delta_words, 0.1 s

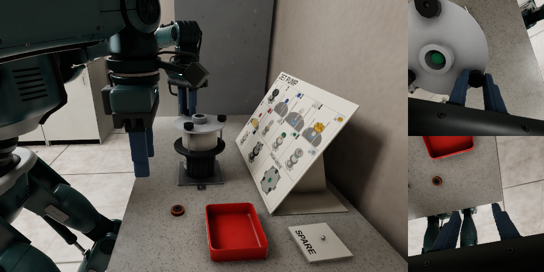R -92 187 342, 0 100 1, 8 1 -100, 50. L -46 221 700, 0 100 0, -78 0 62, 23. Base. Camera 404, 0 40 92, 100 0 0

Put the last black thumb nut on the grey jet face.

L left 1 down 2 near 1 cw 28 close 23 B500500500
